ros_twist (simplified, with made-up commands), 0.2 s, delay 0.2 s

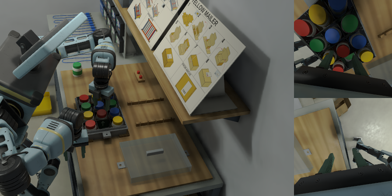R 347 -256 130, 0 1 -100, -94 -33 0, 57. L 409 72 131, 1 0 -100, 90 -43 1, 57. Base. Camera 600 -1199 1208, 1 78 -62, 100 4 8

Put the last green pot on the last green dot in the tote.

right_twist: {linear: {x: 0.000, y: 0.000, z: 0.000}, angular: {x: 0.00, y: 0.00, z: 0.00}}
right_gripper: {position: 0.057}
left_twist: {linear: {x: 0.000, y: 0.000, z: 0.000}, angular: {x: 0.00, y: 0.00, z: 0.00}}
left_gripper: {position: 0.057}
cmd_vel: {linear: {x: 0.062, y: -0.087}, angular: {z: 0.28}}
